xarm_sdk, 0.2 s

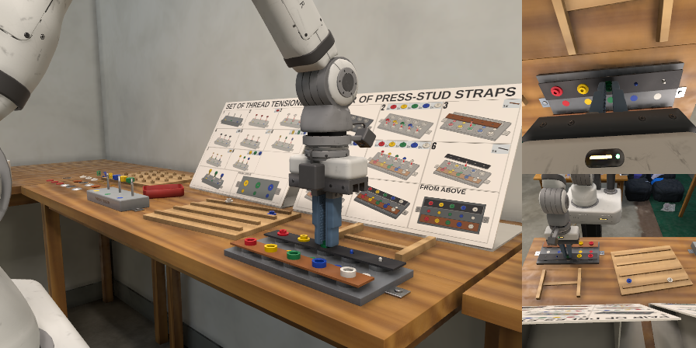R 520 -9 35, 1 0 -100, 6 -100 0, 10. Camera 65 -409 212, 63 77 -13, 77 -64 -2
arm.set_servo_cartesian([520.0, -8.7, 35.5, 179.9, -0.3, 3.2])
arm.set_gripper_position(75)

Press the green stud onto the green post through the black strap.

arm.set_servo_cartesian([519.2, -9.0, 38.2, 179.9, 0.0, 3.2])
arm.set_gripper_position(0)
